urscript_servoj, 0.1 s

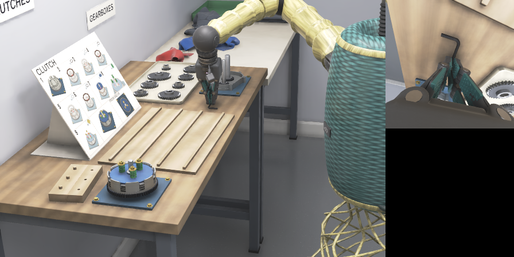R joints 148 76 37 134 96 100 -19, 480 -432 27, -9 -26 -96, 94 -34 0, 5. Torso joints 483. Base. Camera 714 1639 793, -7 -92 -39, -100 9 -3
servoj([2.5799, 1.3305, 0.6396, 2.3366, 1.6685, 1.7389, -0.3340])
rq_move(244)
set_torso([0.483])
set_base([0.000, 0.000, 0.0000])

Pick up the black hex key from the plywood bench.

servoj([2.6149, 1.3235, 0.6600, 2.3264, 1.7119, 1.7710, -0.3469])
rq_move(254)
set_base([0.000, 0.000, -0.0004])
